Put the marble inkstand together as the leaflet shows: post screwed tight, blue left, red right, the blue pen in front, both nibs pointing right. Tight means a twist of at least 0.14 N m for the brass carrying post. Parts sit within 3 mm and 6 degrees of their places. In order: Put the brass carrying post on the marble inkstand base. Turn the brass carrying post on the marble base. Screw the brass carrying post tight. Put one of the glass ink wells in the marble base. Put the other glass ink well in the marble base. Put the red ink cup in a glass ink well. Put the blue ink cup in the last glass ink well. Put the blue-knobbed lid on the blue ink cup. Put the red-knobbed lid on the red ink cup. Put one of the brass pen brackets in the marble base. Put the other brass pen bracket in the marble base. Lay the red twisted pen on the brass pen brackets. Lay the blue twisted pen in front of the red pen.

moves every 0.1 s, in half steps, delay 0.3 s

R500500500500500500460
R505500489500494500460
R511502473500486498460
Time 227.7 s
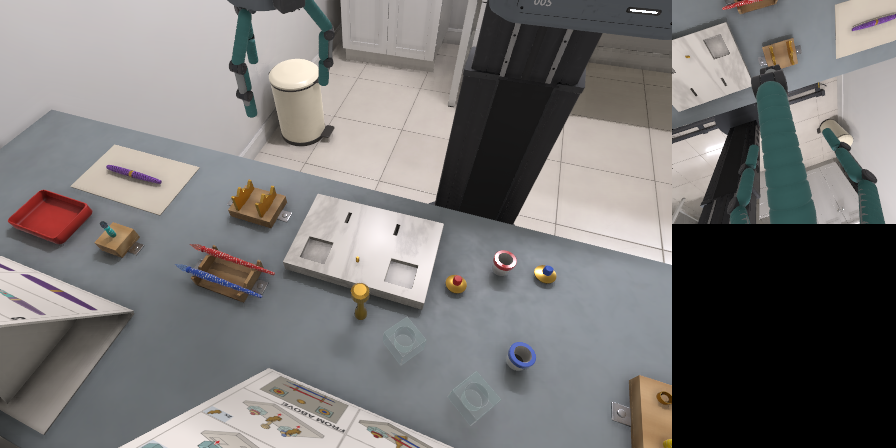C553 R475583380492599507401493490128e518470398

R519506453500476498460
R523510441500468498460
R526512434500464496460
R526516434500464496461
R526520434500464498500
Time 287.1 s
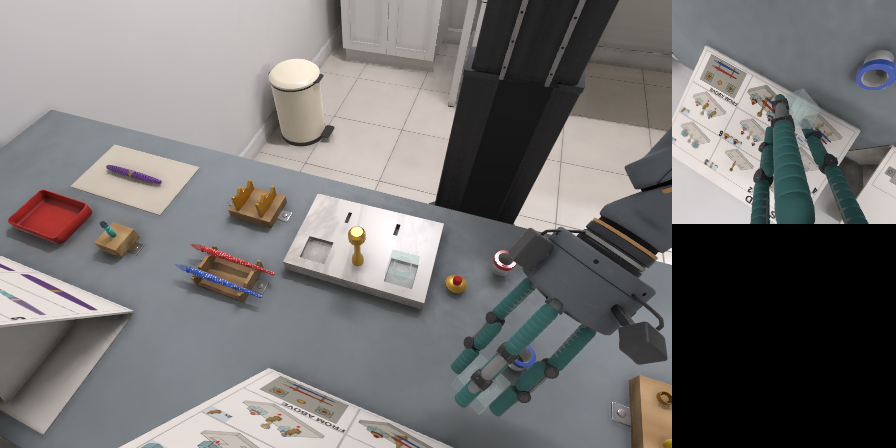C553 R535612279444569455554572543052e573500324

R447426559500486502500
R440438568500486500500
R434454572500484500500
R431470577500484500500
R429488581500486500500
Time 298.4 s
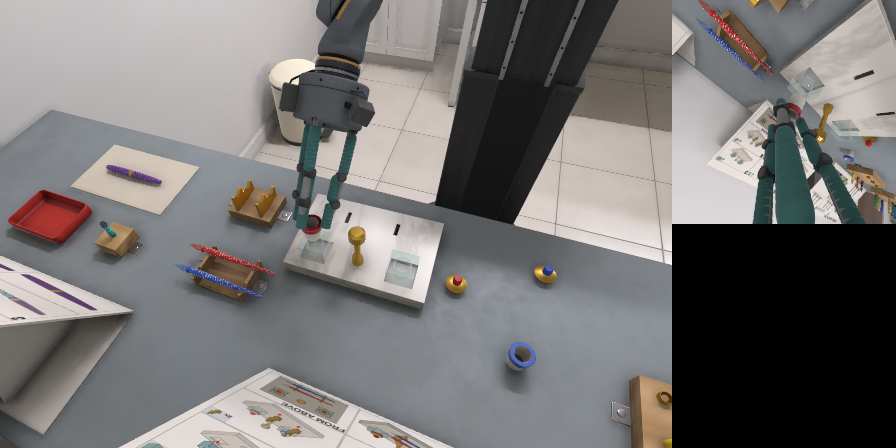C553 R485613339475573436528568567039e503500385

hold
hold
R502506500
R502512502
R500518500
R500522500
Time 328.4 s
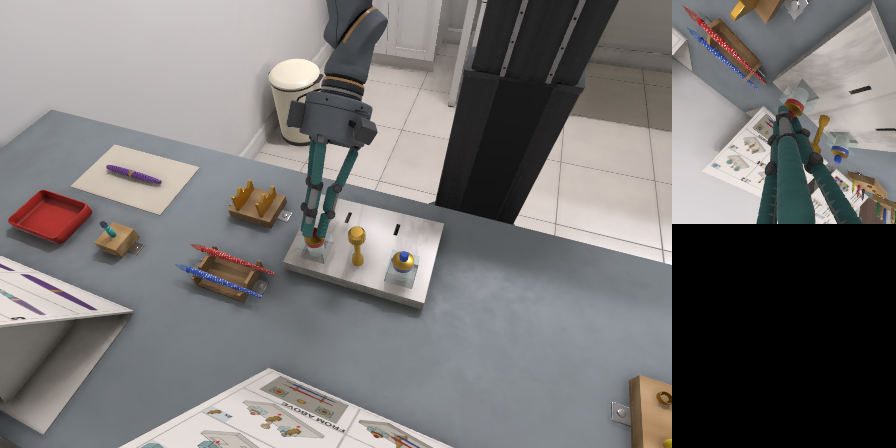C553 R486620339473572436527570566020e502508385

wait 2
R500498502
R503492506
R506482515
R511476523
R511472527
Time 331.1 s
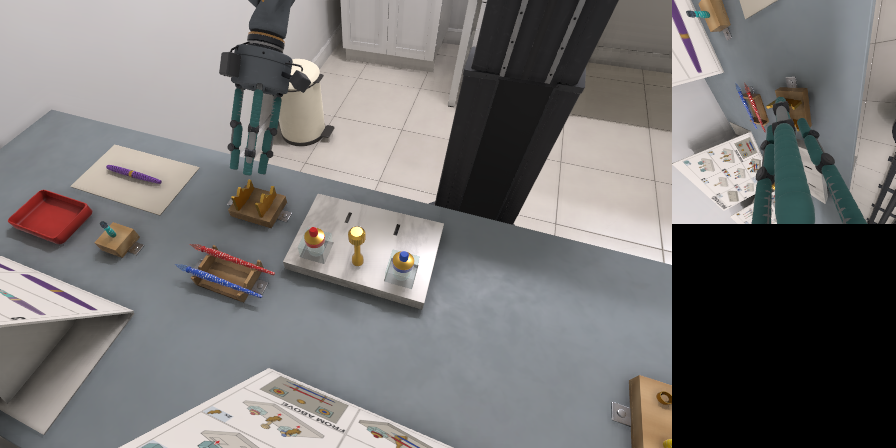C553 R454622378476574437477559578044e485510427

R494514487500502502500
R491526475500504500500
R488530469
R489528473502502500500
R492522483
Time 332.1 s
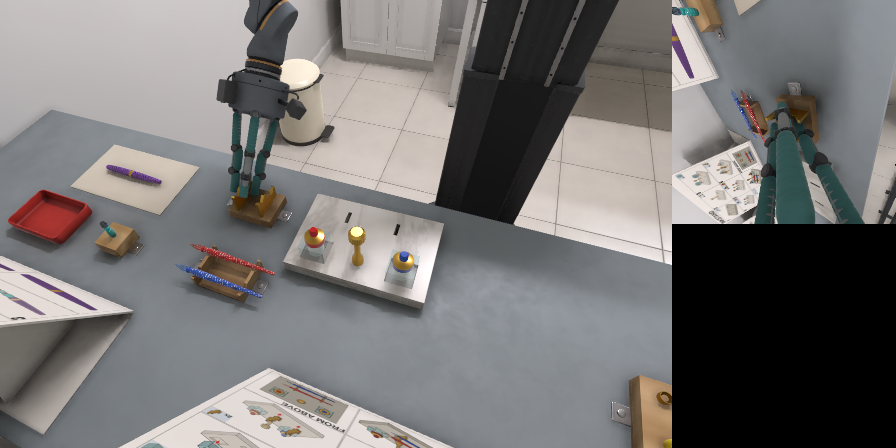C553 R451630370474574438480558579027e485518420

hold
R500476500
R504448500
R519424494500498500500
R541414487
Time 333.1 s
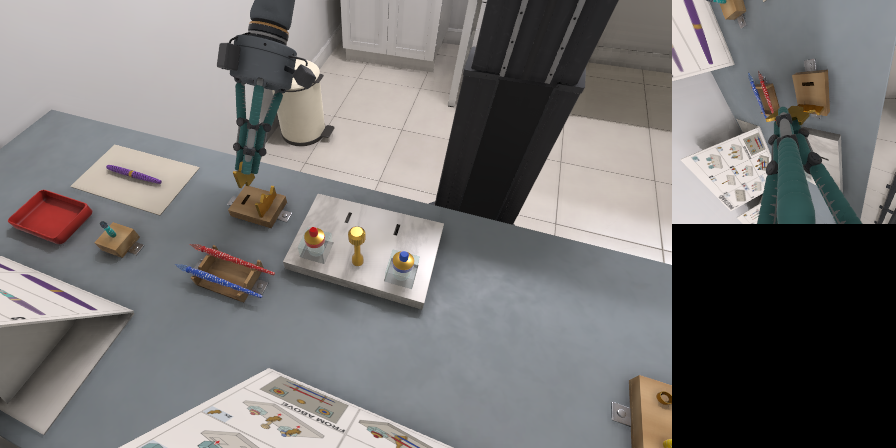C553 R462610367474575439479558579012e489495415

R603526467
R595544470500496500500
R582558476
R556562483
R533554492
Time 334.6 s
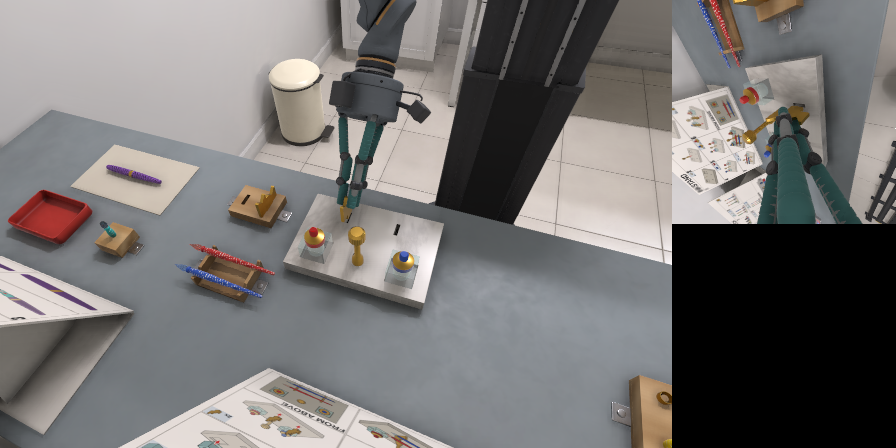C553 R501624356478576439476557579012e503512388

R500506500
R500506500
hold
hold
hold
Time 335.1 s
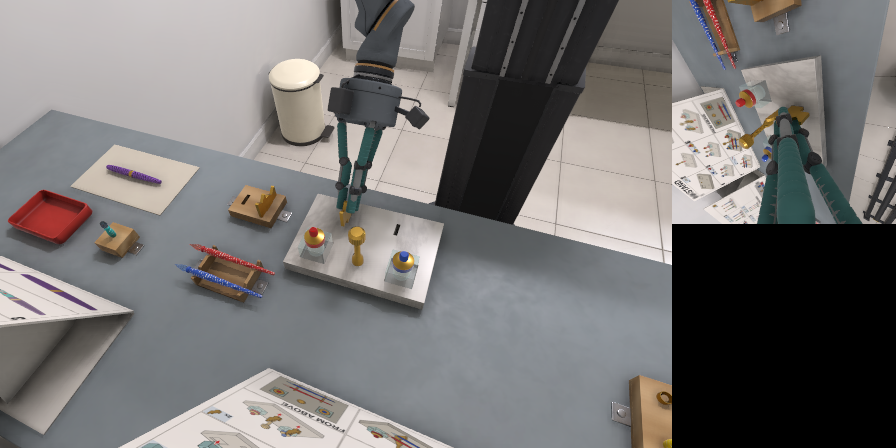C553 R500626356478577440476556580012e503514387

R500506500
R500512500
R500512500
R500508500
R500504500
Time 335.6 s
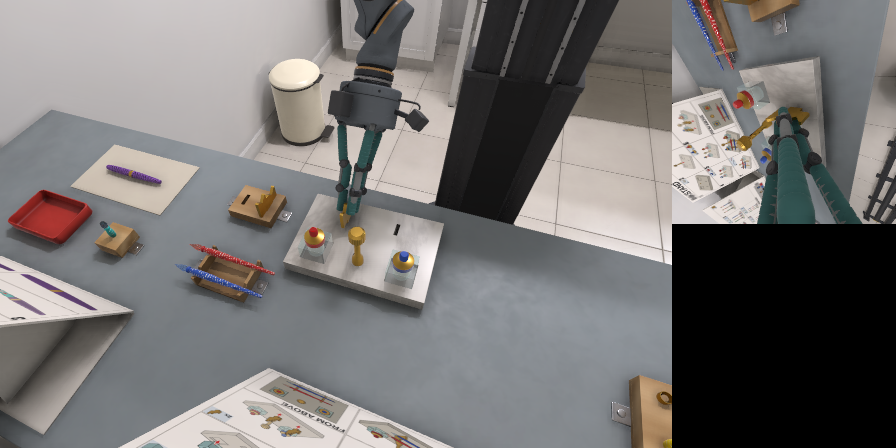C553 R500628356478577440476556580012e503515388

R500502500
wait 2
R500502500500500500514
hold
R500500500
hold
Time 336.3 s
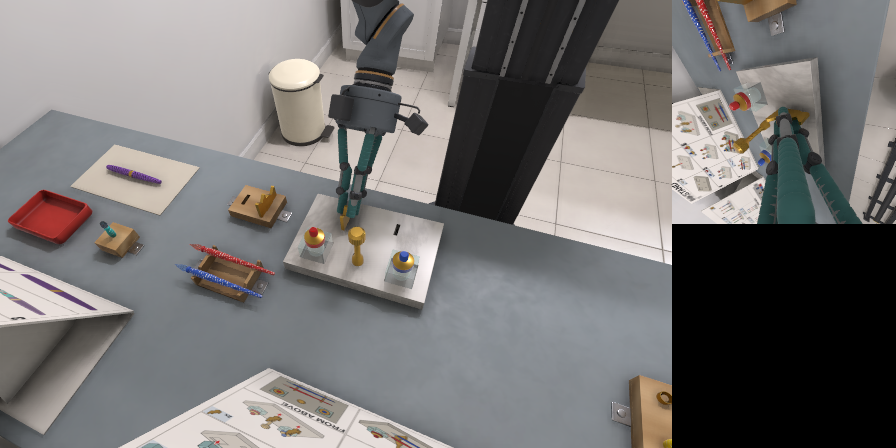C553 R500629356478576439476556579012e503517388

hold
hold
hold
R500498502
R503490508
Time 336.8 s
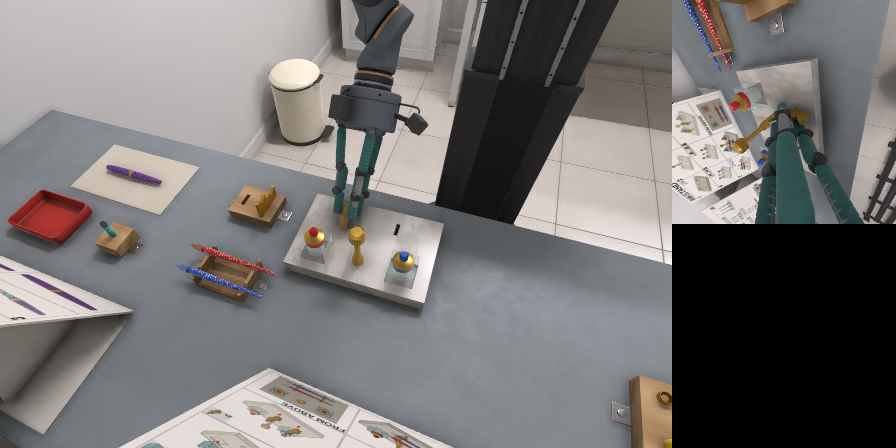C553 R500629356478576439476556579026e503517388

R506480515
R509472523
R511470525
R508476519
hold
hold
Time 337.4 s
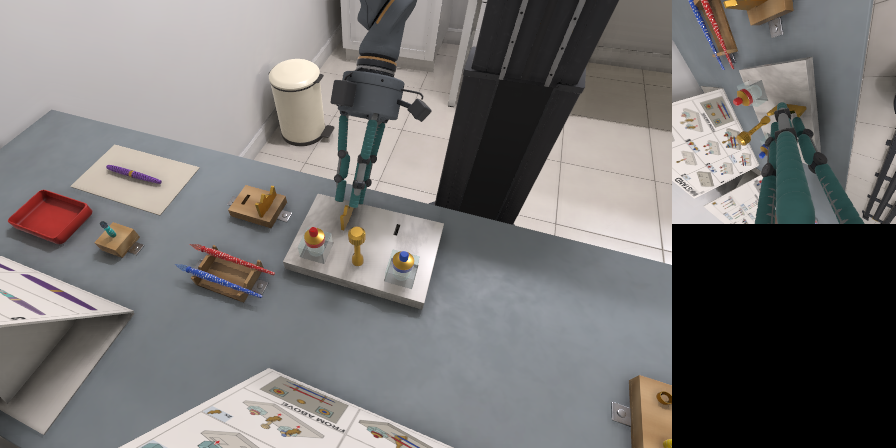C553 R502623360478577440476556579026e502512391

hold
hold
R483488508500500500518
R461478515
R438478522498502500500
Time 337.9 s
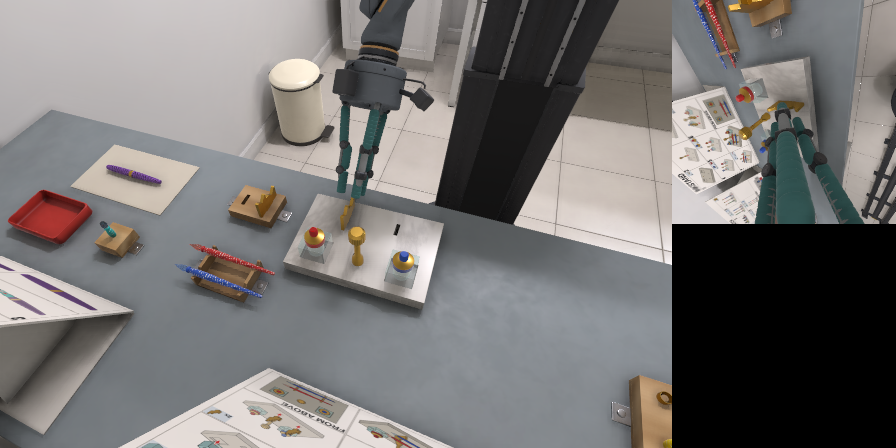C553 R502622361478576439476556579026e502511392

R422484525
R415492528498502500500
R411498529
R413506531498502500500
R421512528498502502500
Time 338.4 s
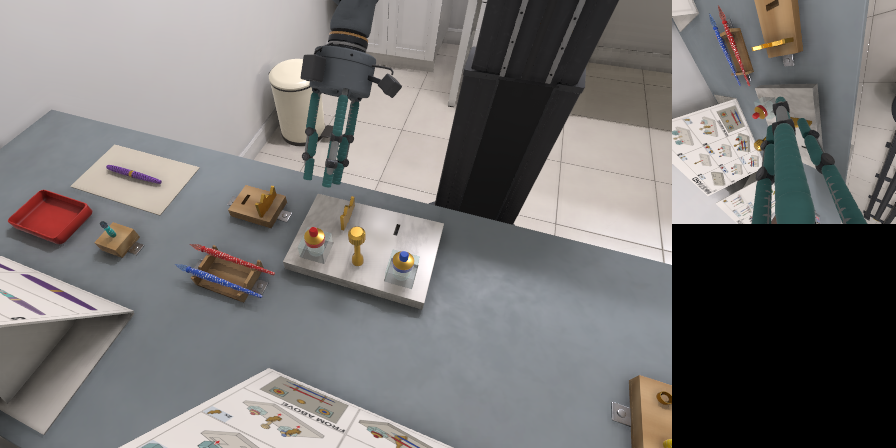C553 R485617367477576439477557579044e492504407

R438518522498502502500
R460520515
R479512507
hold
hold
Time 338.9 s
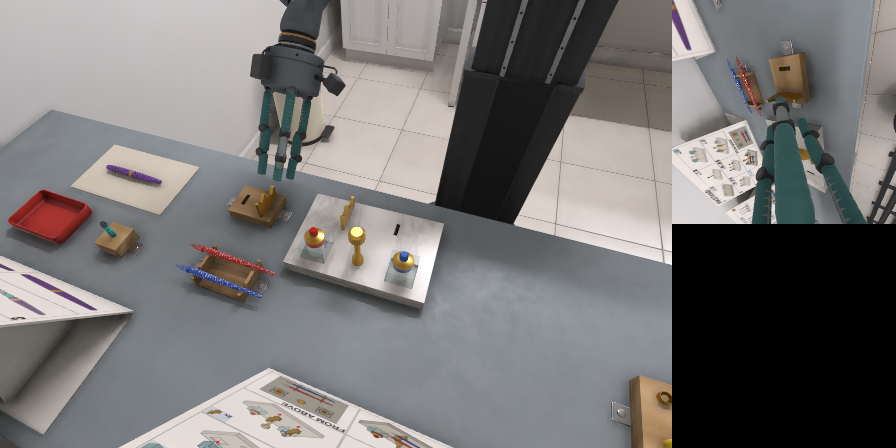C553 R467621373476574437477558578044e486507420

hold
R500500500
R500502498500500500484
R495514489
R491528477500502500500
R491532475
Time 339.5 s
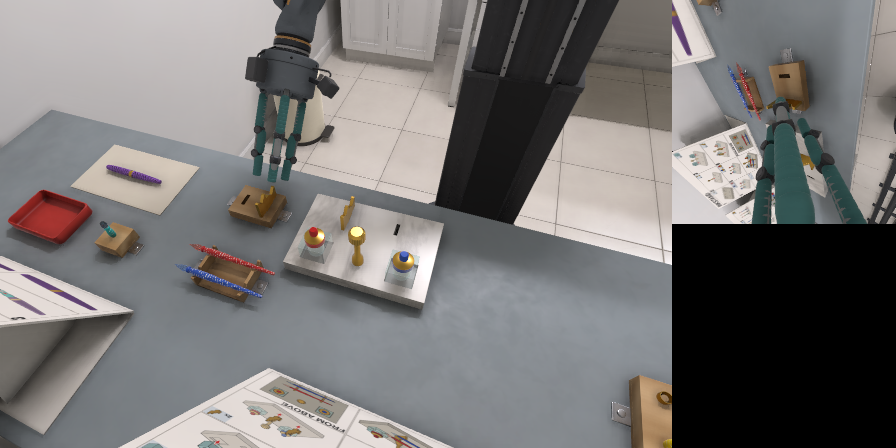C553 R466622373476574438478558578044e486508420

R491528477
R492520485
R495514491500502500472
R495508495
R500504496
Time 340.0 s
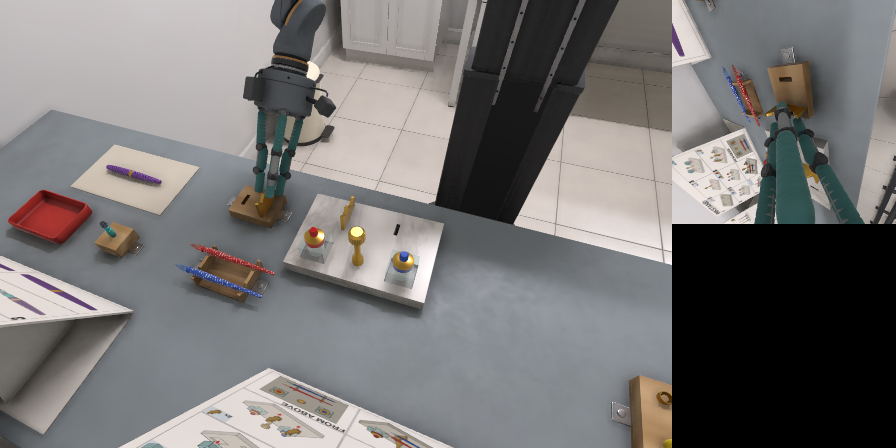C553 R464629367475574438478558578028e486515415

hold
hold
hold
R500476500
R504452500
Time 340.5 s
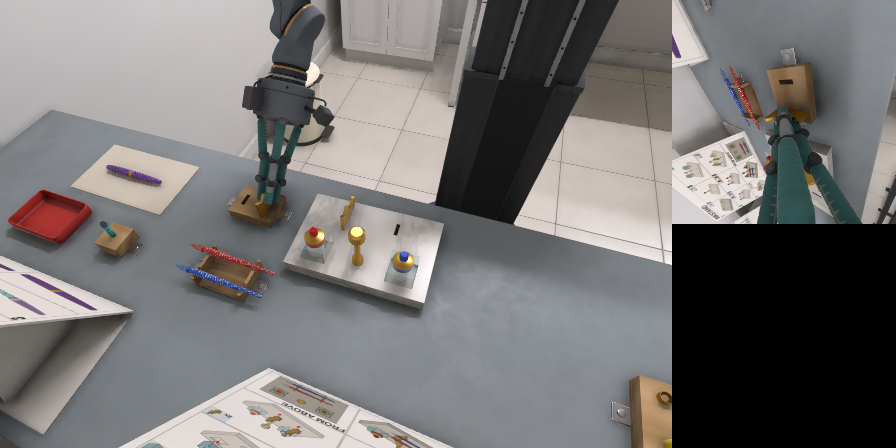C553 R463630366475574438479558578013e486516414

R519430494500498500500
R539420487
R562428478
R581444472498498500500
R595464466498496500500
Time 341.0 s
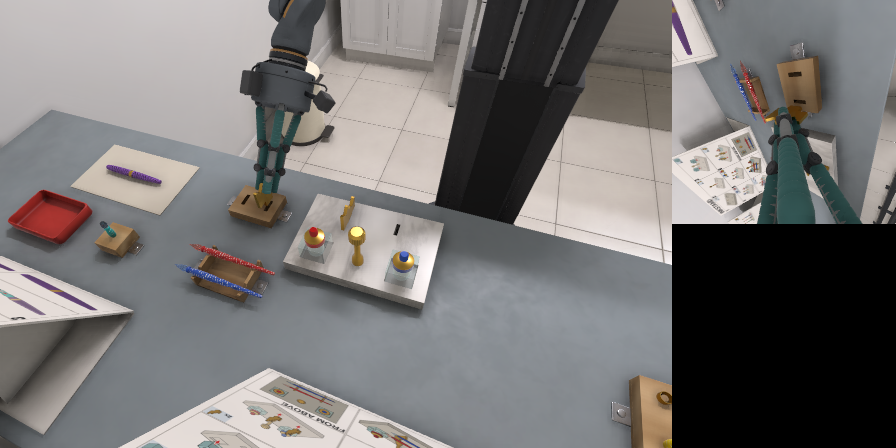C553 R466618365475574438478558579012e487502412

R601480466
R603494465e553510419
R601506468500498500500e566522413
R599518470
R599530470500498498500
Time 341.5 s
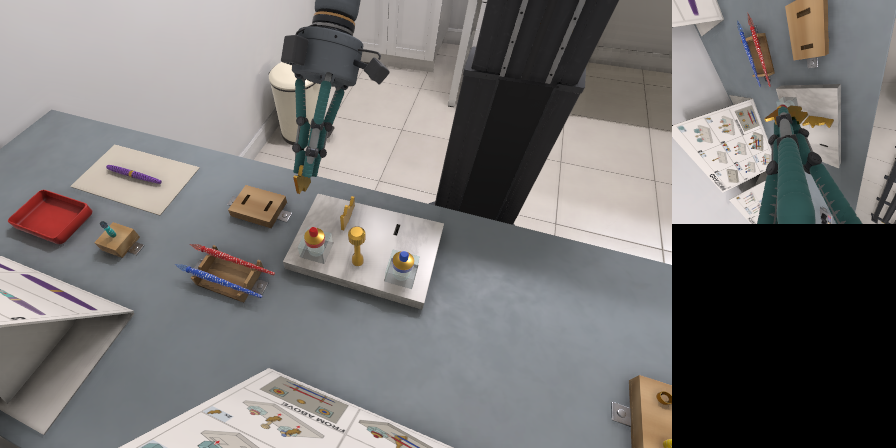C553 R490607358475574438477558578012e498495394

R591546471
R578554475500498500500
R556556483
R533550492500498500500
R514528498
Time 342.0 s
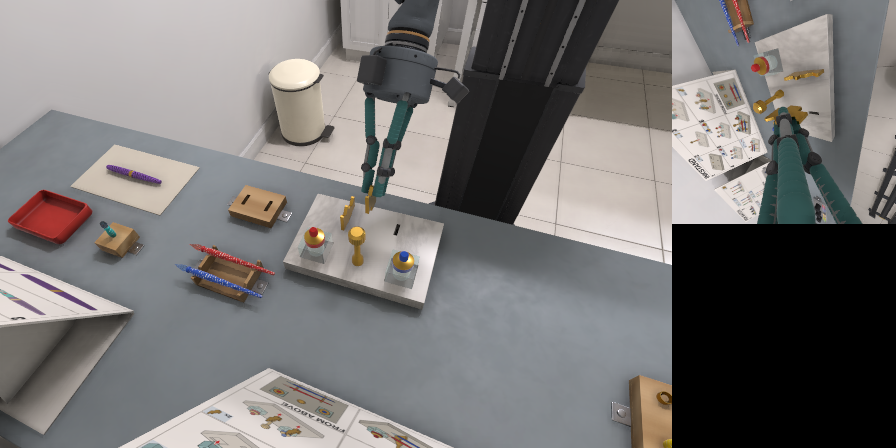C553 R516615351477574437477558578012e522510372

hold
R500500500
hold
hold
R500504500
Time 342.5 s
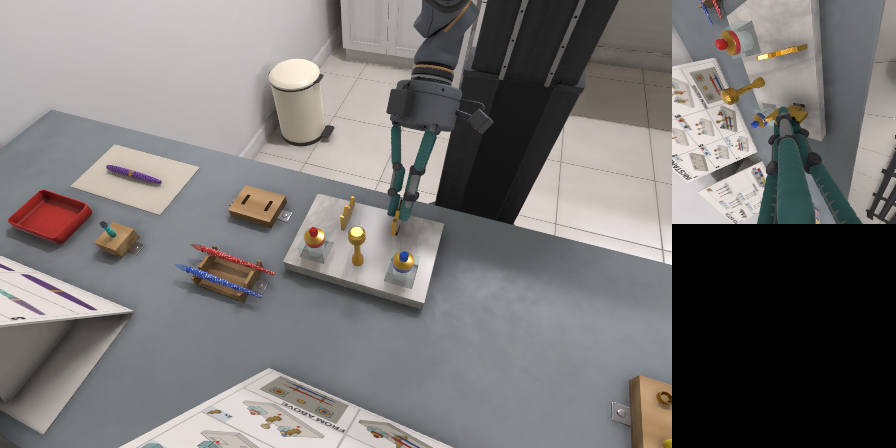C553 R522623349477574437476558578012e528517369

R500508500
R500510500
R500508498
R500506500502500500500
R500506502
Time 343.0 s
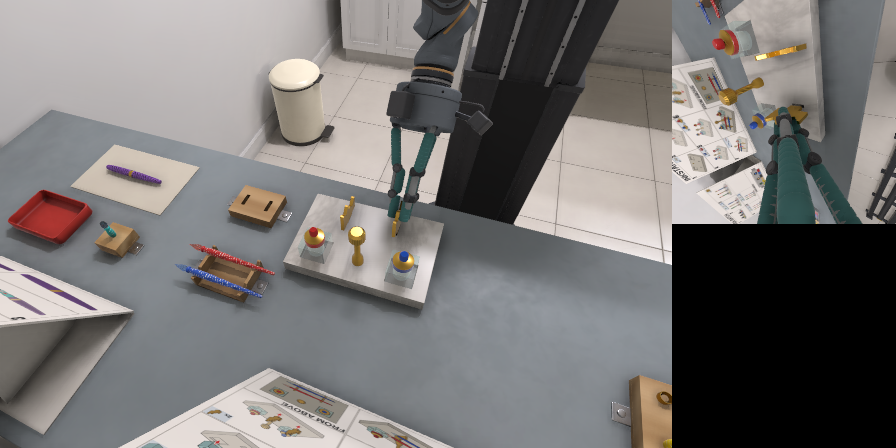C553 R522625349477574437476558578012e529518369

R500508502
hold
hold
R498506500
R498504498
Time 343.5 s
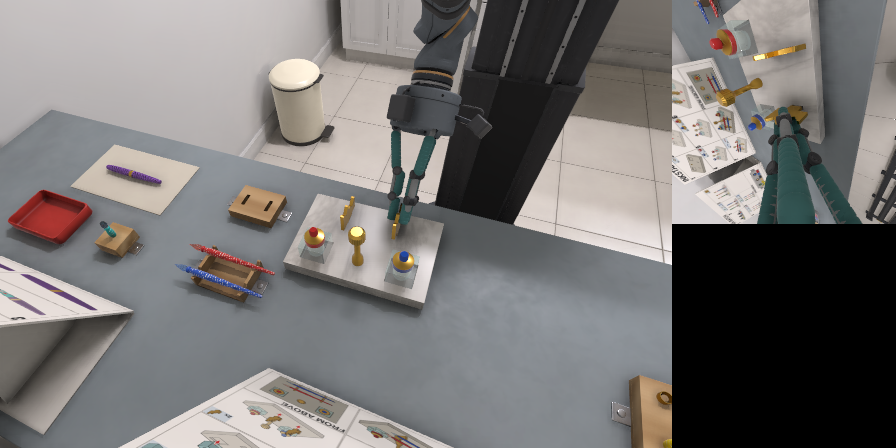C553 R522626349477574437475558577012e529519369

R500504498
R502504498
R504504500
R504504503
R503504506
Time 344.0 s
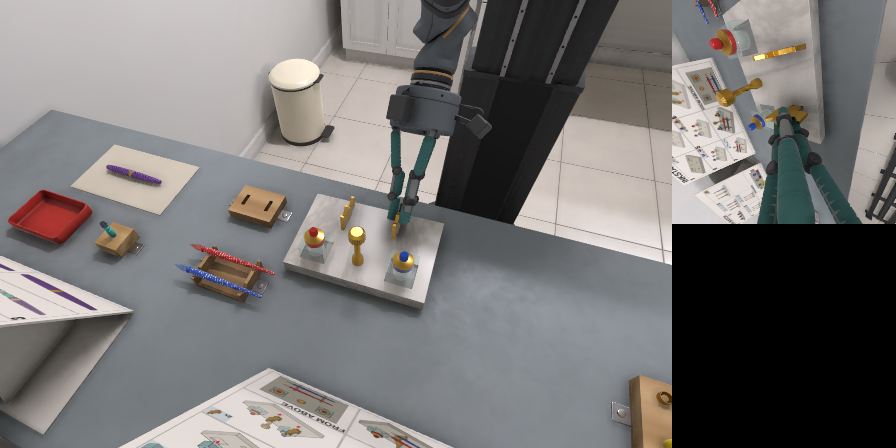C553 R522625348477575437475558578012e529518369

R501504506
R499502506
R497502504
R496502498
R496502497
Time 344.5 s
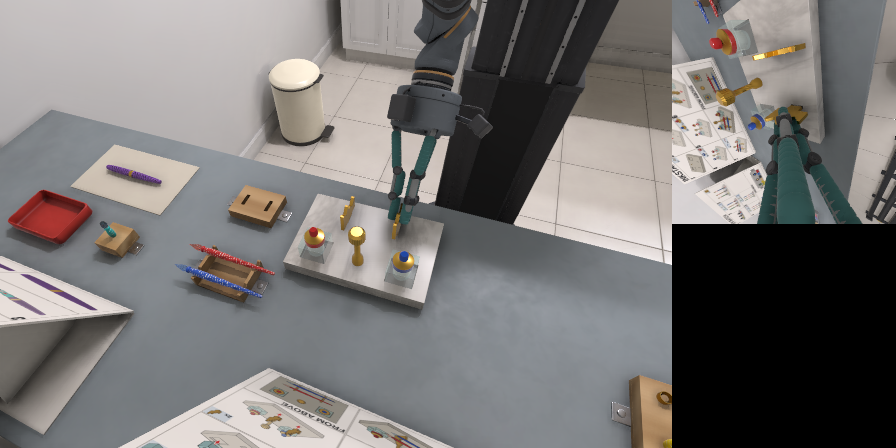C553 R522626349477574437475558577012e529519369

R498500496
R500500496
R500502496
R502504500
hold
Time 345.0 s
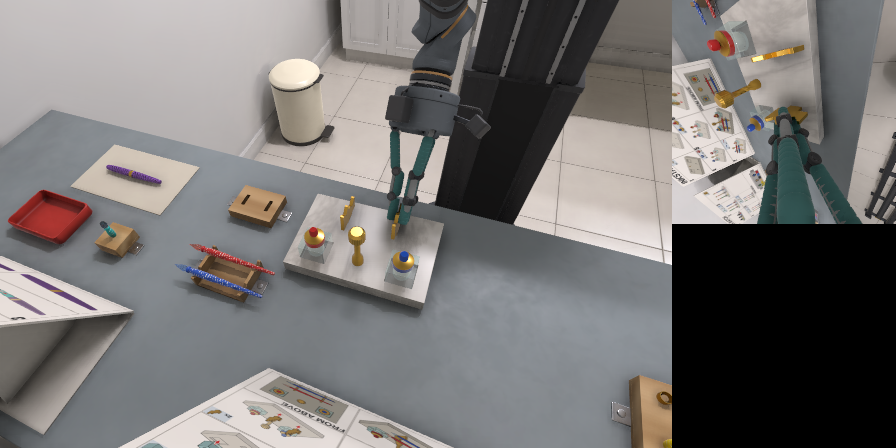C553 R522626349478575438476557578012e528518369

hold
hold
R500506500
R500512502
R500514502
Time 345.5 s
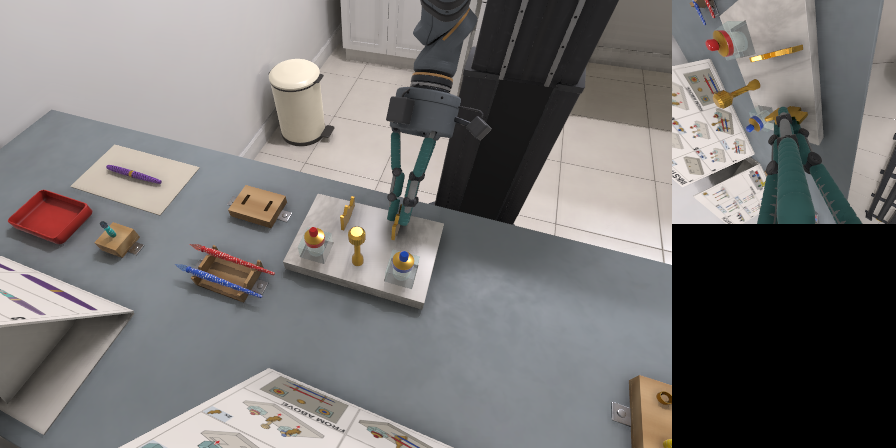C553 R522627349477575438476557578012e529519369

R500510502
hold
R500502500
hold
hold
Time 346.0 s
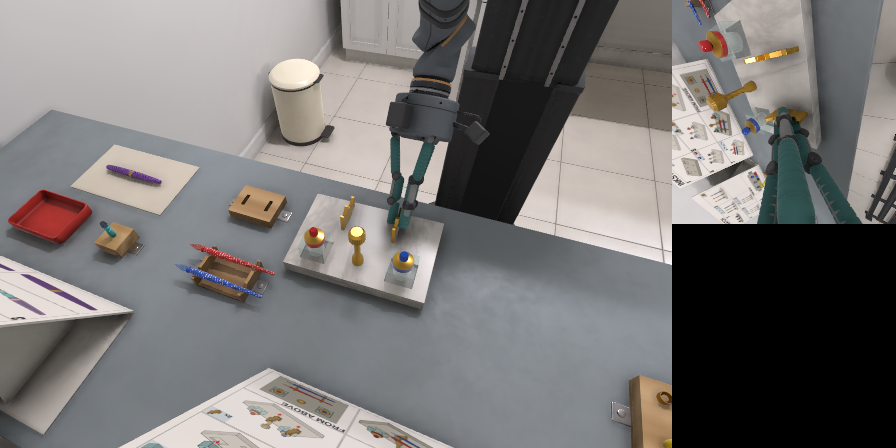C553 R522629349477574437475558578012e529522370

R500502500500500500514
hold
R500500500
hold
hold
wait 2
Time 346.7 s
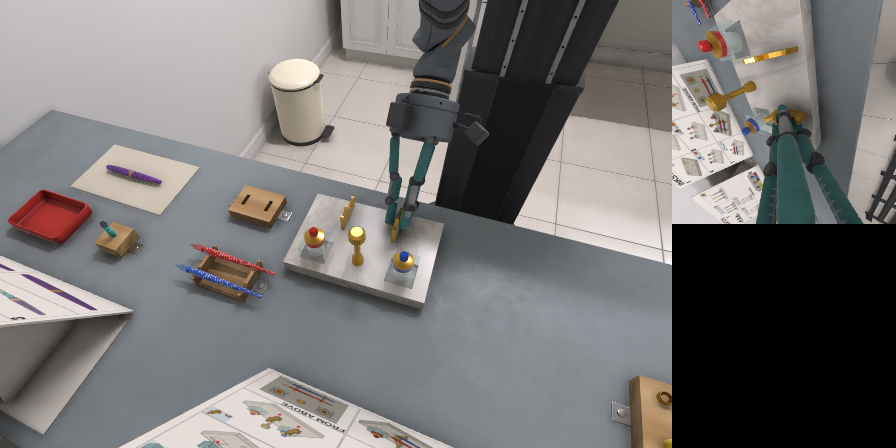C553 R522629349477574437475558578026e529522370

R500498502
R503490508
R506480517
R509474523
R511472525
R508478519
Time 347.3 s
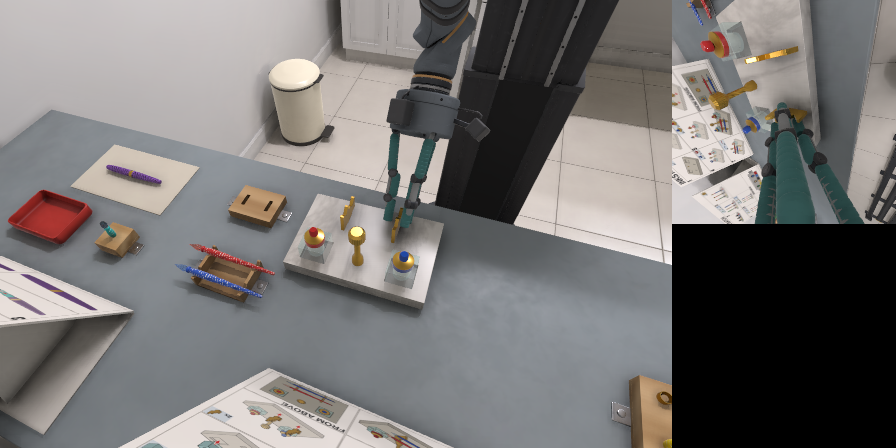C553 R522627351477575437475558578026e529520370

R503490510
hold
hold
hold
R488478497502504496520
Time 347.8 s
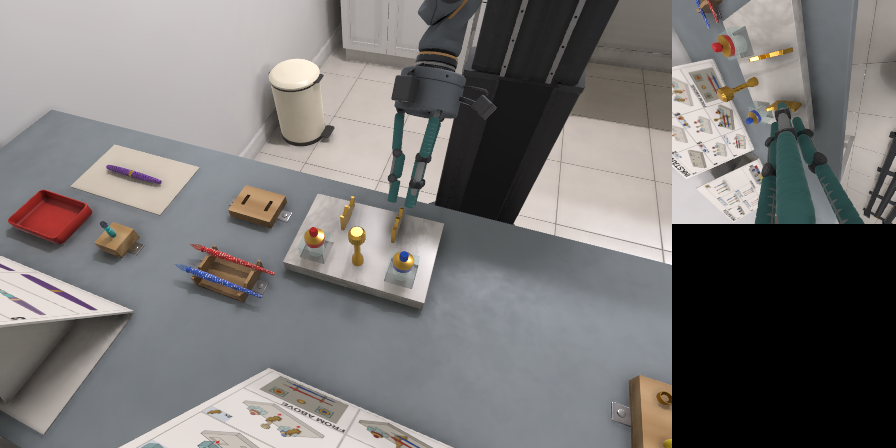C553 R524622355477575437475558578026e529517372

R467458494501508492500
R438456489503512488500
R414462486502514486500
R400472486502514486500
R395480484502516486500
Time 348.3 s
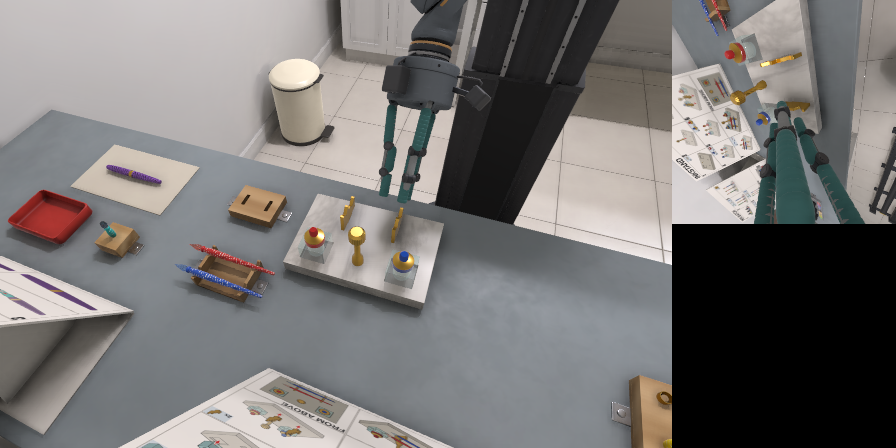C553 R517615354478576440483558580038e519507374

R395488484502516486500
R397496484503516488500
R395502484505516487500
R395506484505518487500
R398514486503518488500
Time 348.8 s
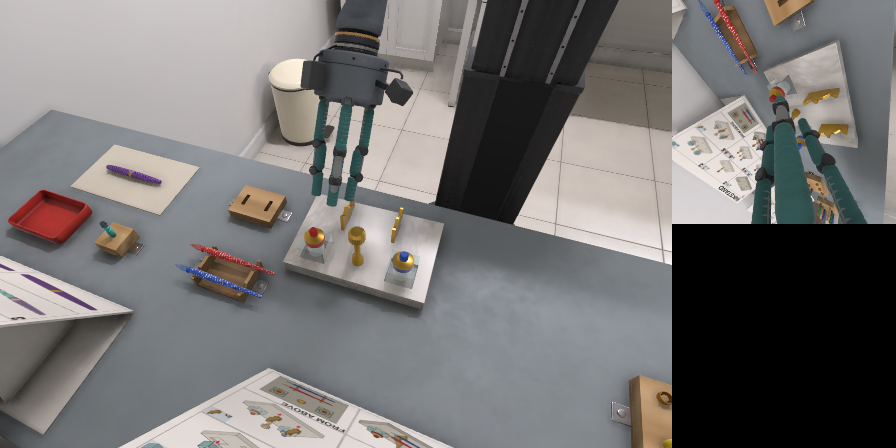C553 R489611349480581444503557582046e498493386

R399524484503518488500
R406536485505518487500
R416546488505516489500
R441550493503514492500
R469546496502512496500
